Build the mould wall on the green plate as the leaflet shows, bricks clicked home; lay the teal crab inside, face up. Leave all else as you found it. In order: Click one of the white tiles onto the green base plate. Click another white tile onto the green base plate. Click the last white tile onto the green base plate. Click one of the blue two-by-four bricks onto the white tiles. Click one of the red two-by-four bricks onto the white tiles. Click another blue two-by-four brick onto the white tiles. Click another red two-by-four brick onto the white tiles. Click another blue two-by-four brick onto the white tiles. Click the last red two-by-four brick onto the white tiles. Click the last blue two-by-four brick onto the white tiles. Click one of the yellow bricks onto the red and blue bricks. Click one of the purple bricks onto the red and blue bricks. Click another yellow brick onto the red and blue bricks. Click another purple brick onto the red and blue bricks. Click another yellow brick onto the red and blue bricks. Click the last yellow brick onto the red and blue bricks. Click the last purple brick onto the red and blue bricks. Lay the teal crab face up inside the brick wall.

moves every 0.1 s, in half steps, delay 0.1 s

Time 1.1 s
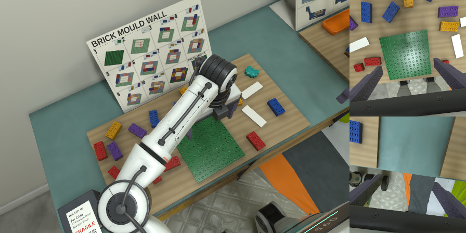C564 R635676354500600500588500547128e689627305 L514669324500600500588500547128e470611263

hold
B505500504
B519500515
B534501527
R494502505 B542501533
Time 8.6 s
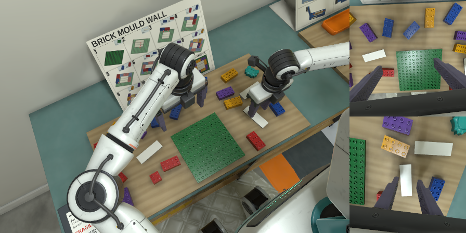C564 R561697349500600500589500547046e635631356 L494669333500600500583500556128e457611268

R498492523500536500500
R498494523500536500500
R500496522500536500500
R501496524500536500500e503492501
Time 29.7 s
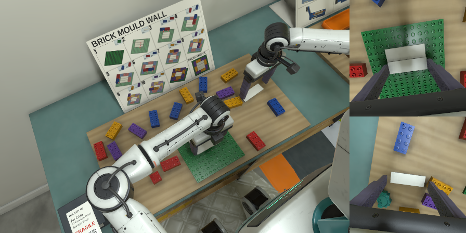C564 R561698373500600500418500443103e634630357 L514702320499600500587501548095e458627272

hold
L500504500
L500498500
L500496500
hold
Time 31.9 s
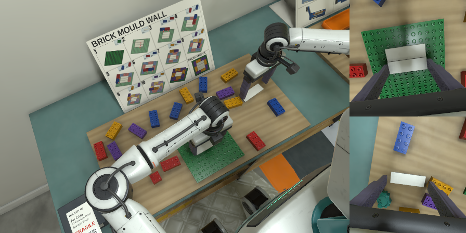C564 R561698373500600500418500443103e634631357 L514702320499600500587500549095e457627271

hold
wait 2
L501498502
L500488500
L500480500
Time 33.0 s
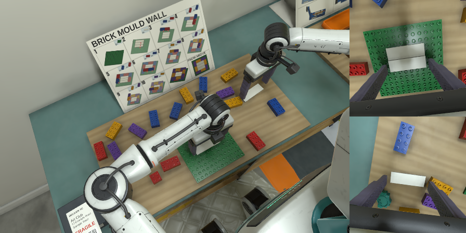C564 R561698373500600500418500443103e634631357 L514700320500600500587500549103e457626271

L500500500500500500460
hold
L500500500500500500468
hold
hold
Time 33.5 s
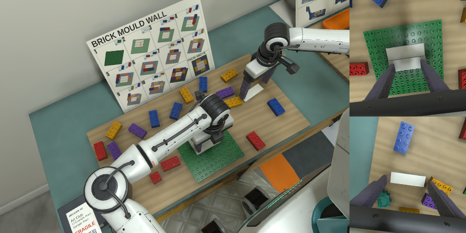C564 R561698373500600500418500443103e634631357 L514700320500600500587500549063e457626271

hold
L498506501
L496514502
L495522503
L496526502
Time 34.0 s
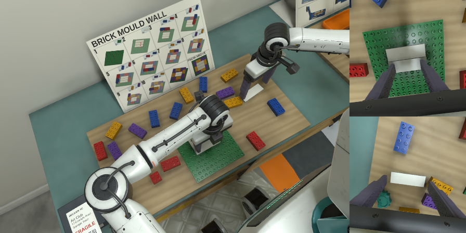C564 R561698373500600500418500443103e634631357 L514702320500600500587500548062e457627271

L498532501
L498542501
L498544501
L498540501
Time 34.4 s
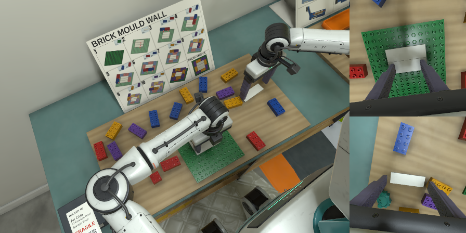C564 R561698372500600500418500443103e634630357 L514703320500600501587500548062e457628271

hold
hold
R497500504500484500460 L498516501
R497498504500468500460 L498494501500500500538e499488498
R499498503500462500460 L498476501
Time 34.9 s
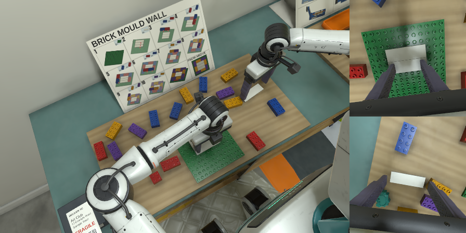C564 R561698373500600500423500436101e634631357 L514703320500600500587500548062e457628271

R500496500500462500460 L500458500
R502496499500462500477 L502446499
R500498500500462500500 L500442500
R500498500500464500500 L500454500
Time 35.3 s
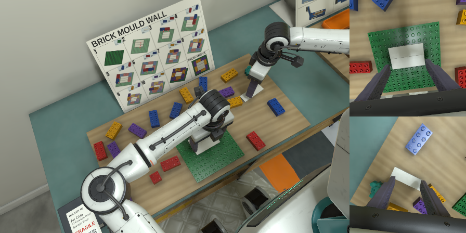C564 R561698373500600500444500417063e634631357 L514693320500600501587500548098e457623271

R500498500500464500500 L500472500
R500498500500462500500
R500498500500462500500
R500498500500462500500 L500500500
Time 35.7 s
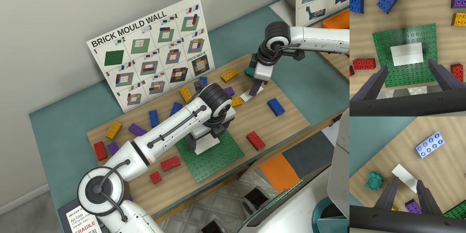C564 R561697373500600500470500405046e634630357 L514688320500600501587500548100e457620270

R500500500500462500500
R500502500500464500500
R500504500500464500500e503492501
R500504500500462500500
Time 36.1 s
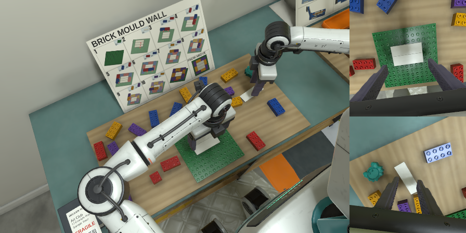C564 R561697373500600500498500400046e634631357 L514688320500600501587500548100e457620271

R500502500500462500500
R500502500500464500500
R500504500500464500500
R500502500500462500500
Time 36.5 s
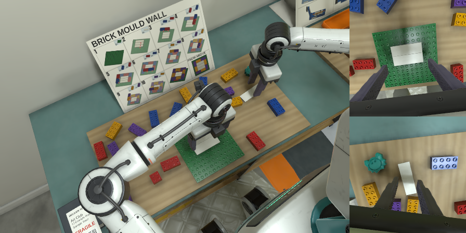C564 R561698373500600500526500403046e634630357 L514688320500600501587500548100e457620270

R500502500500462500500
R500502500500464500500
R500504500500466500500
R500502500500478500500
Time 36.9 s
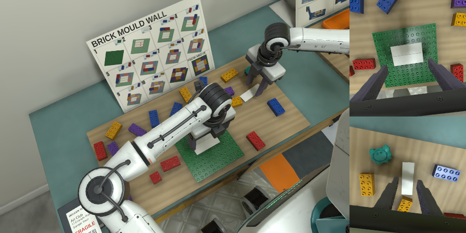C564 R561698373500600500552500415046e634630357 L514688320500600501587500548100e457620270

hold
hold
R500518500500500500500
R500536500500498500500
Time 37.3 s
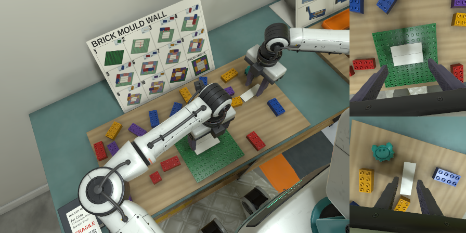C564 R561698373500600500558500418046e635630357 L514688320500600501587500548100e457620270

R500536500
R498524501
R500514500
hold
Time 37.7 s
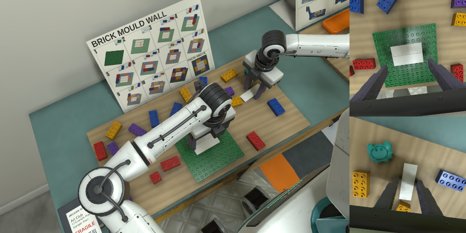C564 R561705373500600500558500419046e634633357 L514688320500600501587500548100e457620271

hold
R500498500500500500460
R500498500500500500460
R500500500500500500460
hold
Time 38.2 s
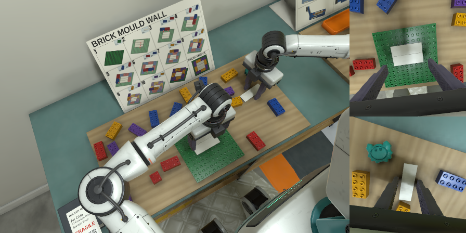C564 R561705373500600500558500419046e634633357 L514688320500600501587500548100e457620270

hold
R500500500500500500469
R500496500
R500474500
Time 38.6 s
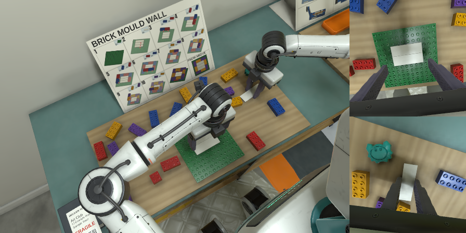C564 R561705373500600500558500419031e634633357 L514688320500600501587500548100e457620270

R500454500
R512456496500502500500
R519474493
R515508495
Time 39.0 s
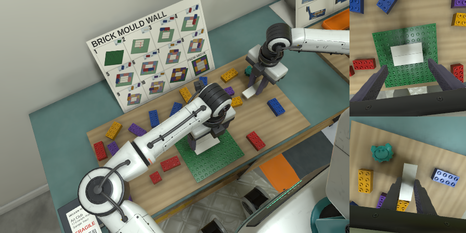C564 R563697372500600500558501418031e636631356 L514688320500600501587500548100e457620270

R505536497
R502540499
R500528500
R500520500500502500500
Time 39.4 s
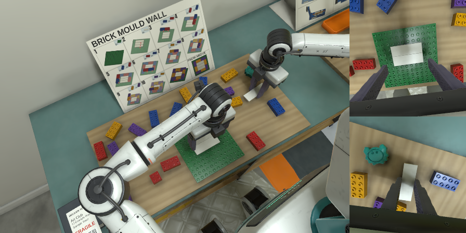C564 R564703372500600500558500418031e637632356 L514688320500600501587500548100e457620270

R498514501
hold
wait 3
R502502499500500500515
hold
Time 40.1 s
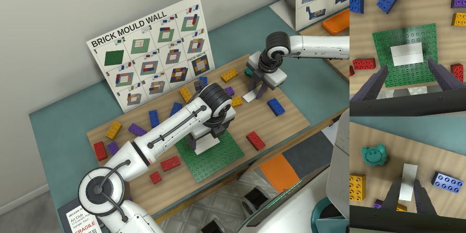C564 R564705372500600500557500418031e637633356 L514688320500600501587500548100e457620270

hold
R500500500
R500496500 L498498501499502498460
R500476500500498500500 L486486507499504498460e498488496
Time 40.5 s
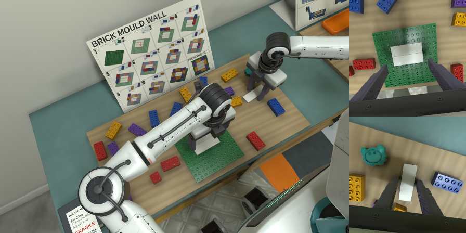C564 R564706372500600500557500418046e637633356 L514688320500600501587500548100e457620270

R497460499500496500540 L471476517500506500460
R497468499500484500540 L448476531500508500500
R500488500500470500535 L429484541500512500466
R501498502500462500500 L416492547500514500500
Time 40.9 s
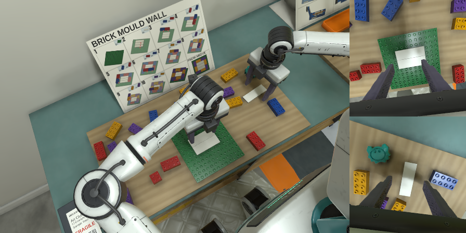C564 R564700371500600500561500421086e637631356 L507684324500600500590500544060e456618269

R500498500500462500500 L414498548501514502500
R500496500499462498500e496492502 L415506550501512502500
R500496500499462498500 L415512550501512502500
R500496500500464500500 L414520548501514502500
